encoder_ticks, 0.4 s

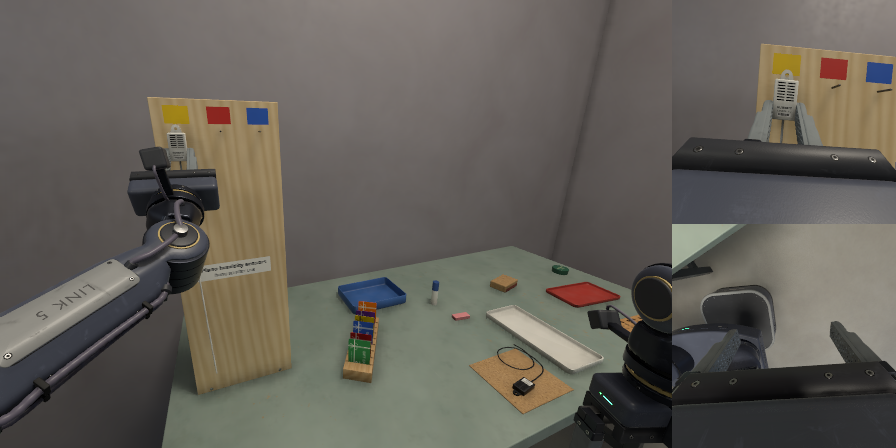R joints 8 -11 4 90 -19 99 -7, 304 -345 981, 0 0 -100, 0 -100 0, 110. L joints -27 8 -4 80 -140 43 -73, 575 258 1318, 83 32 47, 36 -93 0, 26. Torso joints 292. Base. Camera 65 -1 1353, 96 -1 -29, -1 -100 0
2137,1925,2095,3076,1827,3170,1968,110,1746,2138,2000,2962,461,2541,1222,26,292,0,0,2048

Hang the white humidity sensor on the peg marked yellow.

2137,1925,2095,3076,1827,3170,1968,110,1753,2147,1997,2958,451,2538,1237,0,292,0,0,2048
